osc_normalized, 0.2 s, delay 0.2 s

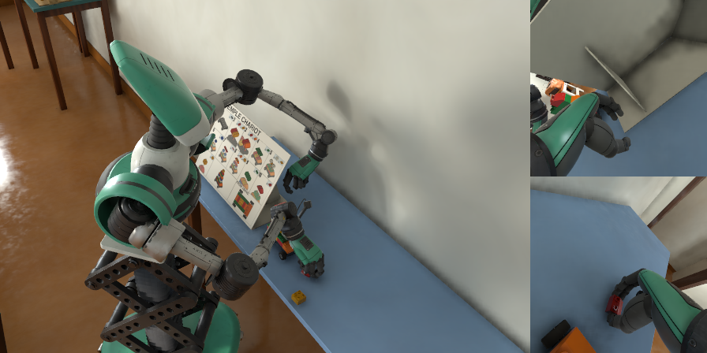R 472 50 15, 0 -1 -100, 88 -47 1, 29, tips 14 20 125, 24 63 125, 7 65 125, -10 40 66, -22 39 59. L 378 365 83, -1 1 -100, 77 64 0, 41, tips 15 -19 124, 24 -75 125, 6 -75 125, -10 -40 66, -21 -39 60. Base. Camera 519 -1072 1285, -14 77 -63, 98 20 3

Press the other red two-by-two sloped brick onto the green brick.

[-0.005, 0.007, 0.071, 0.005, 0.005, 0.022, 0.74, 0.000, 0.000, 0.000, 0.000, 0.000, 0.000, 0.000, 0.000, 0.000, 0.000, 0.000, -0.011, 0.000, 0.000, 0.000, 0.000, 0.000, 0.000, 0.000, 0.000, 0.000, 0.15, 0.000, 0.000, 0.000, 0.000, 0.000, 0.000, 0.000, 0.000, 0.000, 0.000, 0.000, 0.000, 0.000, 0.000, 0.000, 0.000, 0.000, 0.000]
